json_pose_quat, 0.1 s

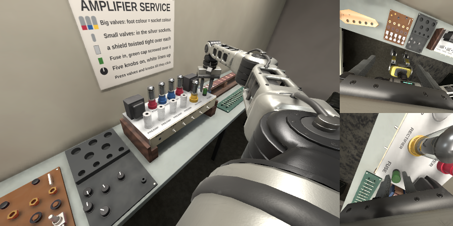R 387 -678 159, 0 1 -100, 77 64 0, 32. L 373 155 578, 0 0 -100, 0 -100 0, 110. Base. Head -48 38. Camera 98 -64 499, 53 -59 -61, -74 -67 0
{"right": {"position": [0.387, -0.678, 0.159], "rotation": [0.004, -0.427, -0.904, -0.003], "gripper": 0.032}, "left": {"position": [0.373, 0.155, 0.578], "rotation": [0.001, 1.000, 0.001, 0.001], "gripper": 0.110}, "base": [0.000, 0.000, 0.000], "head": [-0.837, 0.661]}

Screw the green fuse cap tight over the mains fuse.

{"right": {"position": [0.387, -0.677, 0.159], "rotation": [0.004, -0.426, -0.905, -0.004]}}
